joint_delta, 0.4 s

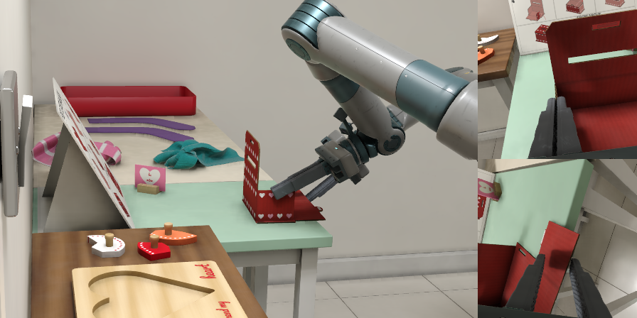R joints 85 56 -101 133 -146 48 -38, 593 -142 7, 61 46 -64, -41 -52 -76, 38. L joints 115 -8 -125 120 73 -104 161, 564 57 68, 71 53 -47, 60 -80 0, 2. Torso joints 528. Base. Camera -67 1556 538, 42 -87 -24, -90 -44 3

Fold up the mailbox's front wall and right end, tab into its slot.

R544487514490568511479500 L498504500501498505499498 B500500500
